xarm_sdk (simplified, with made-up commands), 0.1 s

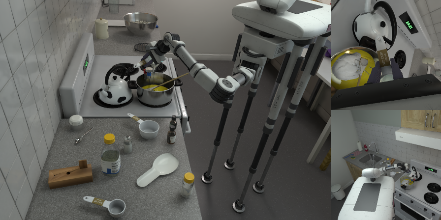R 651 -388 1141, 23 -63 -74, 10 -74 66, 27. Base. Camera 1435 676 1781, -54 -60 -58, -77 63 7
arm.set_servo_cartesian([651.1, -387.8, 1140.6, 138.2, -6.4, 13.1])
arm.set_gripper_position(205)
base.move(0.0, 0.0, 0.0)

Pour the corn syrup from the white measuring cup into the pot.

arm.set_servo_cartesian([651.1, -386.6, 1142.1, 130.4, -2.3, 13.4])
arm.set_gripper_position(135)
base.move(0.1, 0.1, 0.0)
